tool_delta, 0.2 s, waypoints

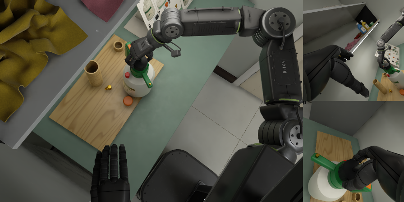R 32 802 379, 0 100 0, -94 0 -35, 50, tips 13 7 104, 20 70 105, 6 69 106, -8 34 55, -18 32 50. L -15 502 2, -3 82 57, 5 57 -82, 81, tips 13 10 103, 18 -89 104, 3 -90 105, -11 -90 102, -24 -88 86. Base. Camera 1039, 9 96 28, 100 -9 0

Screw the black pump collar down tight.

R500500499500500499481t503536492i499484498m499484495r500500498l501500497 L500500500500500499500 B500500500
